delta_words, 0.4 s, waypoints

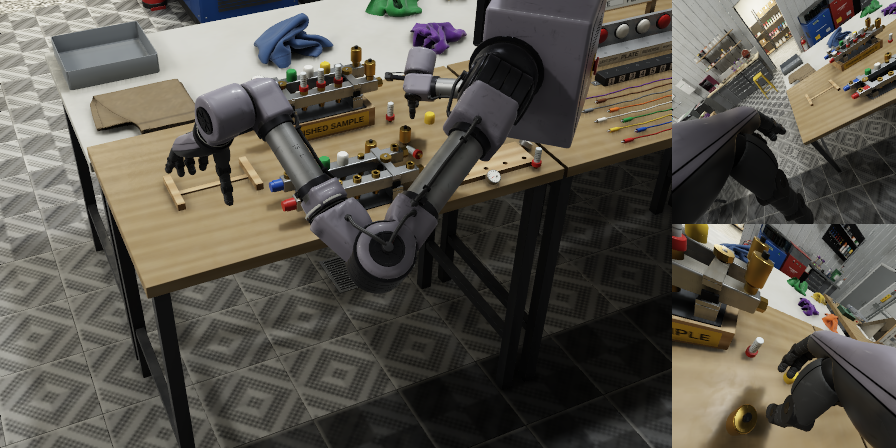R 205 1242 2124, 0 100 1, 10 -1 99, 46, tips 15 16 124, 23 77 125, 5 77 125, -11 40 66, -27 37 59. L -220 877 1252, 0 100 0, 56 0 -83, 96, tips 15 12 123, 26 -105 124, 5 -106 125, -16 -106 122, -40 -102 103. Base. Camera 1335, 0 61 79, 100 1 0

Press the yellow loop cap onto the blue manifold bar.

R right 59 down 40 away 80 tipnear 1 open 1t500500500i500500500m500500500r500500500l500500500 L right 0 tipaway 0t500500500 B500500500
